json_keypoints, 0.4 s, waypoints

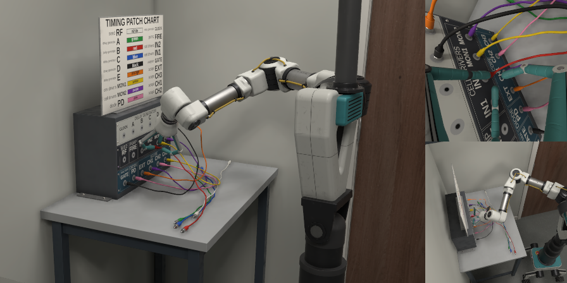R 718 -234 117, 55 -41 -73, -36 67 -65, 27, tips 0 -18 168, 16 9 168, -20 9 168. Base. Camera -414 1269 656, 50 -83 -26, -85 -52 2
{"arm": {"points": [652.6, -184.9, 204.5, 726.8, -249.6, 132.0, 710.0, -218.3, 101.9], "thumb": [0.0, -18.5, 167.8], "index": [16.1, 9.4, 167.8], "middle": [-20.0, 9.1, 168.5]}, "base": [0.0, 0.0, 0.000]}

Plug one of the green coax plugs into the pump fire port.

{"arm": {"points": [597.2, -146.0, 235.8, 658.2, -199.7, 144.8, 639.8, -166.3, 123.3], "thumb": [0.0, -18.2, 167.8], "index": [16.0, 9.4, 168.0], "middle": [-16.3, 9.1, 168.1]}, "base": [0.0, -0.1, 0.000]}
